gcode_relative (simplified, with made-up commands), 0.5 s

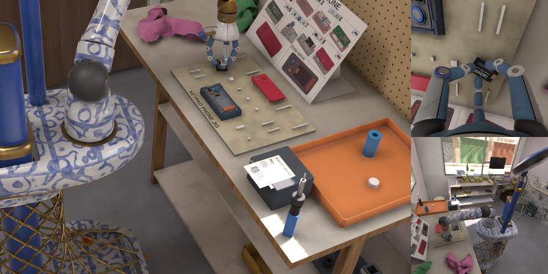R 528 152 40, -4 -16 -99, 25 95 -17, 26, tips 0 -17 145, 21 9 147, -21 9 147. Base. Camera -265 -1440 1351, 32 66 -68, 93 -35 10

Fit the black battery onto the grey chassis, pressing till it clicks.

G91 G1 X0.5 Y-0.7 Z1.3 A0.0 B0.0 C0.0 S10.1
